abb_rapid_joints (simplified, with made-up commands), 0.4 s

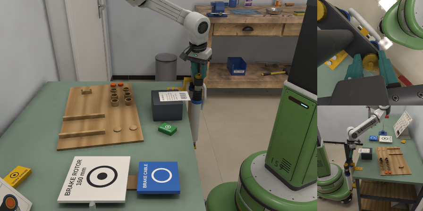R joints 44 80 127 119 -54 -51 -27, 238 -307 107, -21 -13 -97, -51 86 0, 30. Torso joints 596. Base. Camera 840 590 558, -36 -79 -49, -91 42 0
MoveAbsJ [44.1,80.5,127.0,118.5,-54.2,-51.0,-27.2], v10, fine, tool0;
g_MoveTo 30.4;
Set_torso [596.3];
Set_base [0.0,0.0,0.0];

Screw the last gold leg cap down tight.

MoveAbsJ [49.8,87.2,132.8,114.6,-64.9,-39.3,-3.8], v80, fine, tool0;
g_MoveTo 20.1;
Set_base [0.1,0.0,0.0];
